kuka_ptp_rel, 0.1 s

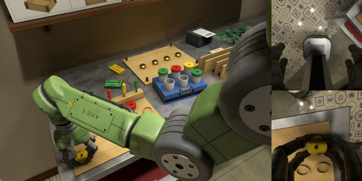R joints 4 10 4 83 139 119 93, 494 -227 23, 0 0 -100, 74 67 0, 22, tips 19 -19 147, 18 19 147, -18 21 147, -18 -20 147. L joints -31 -34 88 59 119 149 -120, 388 15 218, 0 0 -100, 0 -100 0, 126, tips 18 74 147, 18 -74 147, -18 -74 147, -18 74 147. Torso joints 808. Base. Camera 178 0 554, 34 -70 -63, -92 -39 -6

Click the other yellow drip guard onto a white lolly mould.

R: PTP_REL {A1 0.33, A2 -0.88, A3 1.61, A4 1.68, A5 -2.24, A6 3.76, A7 -2.57}
R: GRIP(0.0)
R: SET_thumb({thumb_x 0.4, thumb_y 8.7, thumb_z -3.4})
R: SET_index({index_x 0.0, index_y -10.2, index_z -4.7})
R: SET_middle({middle_x 0.0, middle_y -9.4, middle_z -4.3})
R: SET_ring({ring_x 0.0, ring_y 10.4, ring_z -4.8})
L: PTP_REL {A1 -0.02, A2 -0.07, A3 0.03, A4 0.05, A5 -0.02, A6 0.01, A7 0.00}
